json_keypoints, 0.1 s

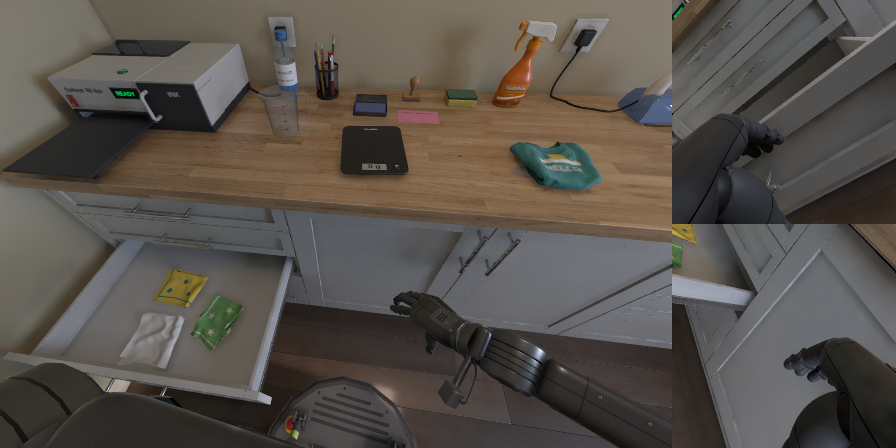R 325 -94 723, 11 14 -98, 63 76 18, 96, tips 15 -12 123, 21 104 125, 4 106 125, -13 107 122, -28 104 103. L -1 445 535, 49 10 -86, -85 -16 -50, 96, tips 15 13 123, 21 -105 124, 3 -106 126, -13 -107 122, -28 -104 102. Base. Head 14 46. Camera 109 19 1324, 61 17 -77, 24 -97 -2
{"right": {"points": [311.4, -110.4, 840.6, 288.5, -137.8, 712.2, 361.6, -50.2, 732.9], "thumb": [14.9, -11.8, 123.1], "index": [20.8, 104.0, 124.8], "middle": [4.1, 106.0, 125.2], "ring": [-12.8, 106.8, 121.9], "little": [-28.0, 103.8, 102.5]}, "left": {"points": [-59.9, 433.4, 638.3, -50.0, 435.5, 505.4, 48.5, 454.4, 563.6], "thumb": [14.6, 12.6, 122.7], "index": [21.0, -105.2, 124.4], "middle": [3.5, -105.7, 125.6], "ring": [-12.6, -106.7, 121.9], "little": [-28.3, -104.4, 102.2]}, "base": [0.0, 0.0, 0.000], "head": [0.244, 0.804]}

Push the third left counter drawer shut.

{"right": {"points": [311.2, -110.6, 840.9, 288.3, -138.0, 712.5, 361.5, -50.4, 733.2], "thumb": [14.9, -12.1, 123.6], "index": [20.8, 105.9, 124.5], "middle": [4.2, 106.2, 125.1], "ring": [-12.8, 106.7, 122.0], "little": [-28.2, 104.0, 102.6]}, "left": {"points": [-56.6, 434.3, 638.7, -46.7, 436.4, 505.8, 51.8, 455.3, 564.0], "thumb": [14.7, 11.8, 123.5], "index": [21.0, -106.1, 124.3], "middle": [3.6, -105.4, 125.5], "ring": [-12.5, -106.4, 121.7], "little": [-28.3, -104.6, 102.3]}, "base": [0.0, 0.1, 0.000]}
